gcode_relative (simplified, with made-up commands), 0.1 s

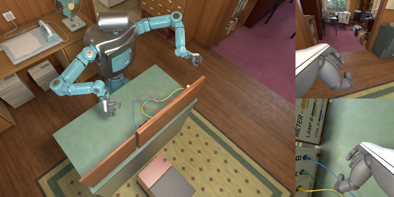R 537 -328 189, 66 56 -51, -5 -64 -77, 30, tips 16 16 107, 16 78 107, 6 43 74. L 625 442 160, 70 6 -71, 7 -100 -1, 14, tips 17 -26 107, 17 -68 108, 6 -43 75. Base. Camera 1045 -599 1294, -35 38 -86, 68 73 4

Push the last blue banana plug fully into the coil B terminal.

M2
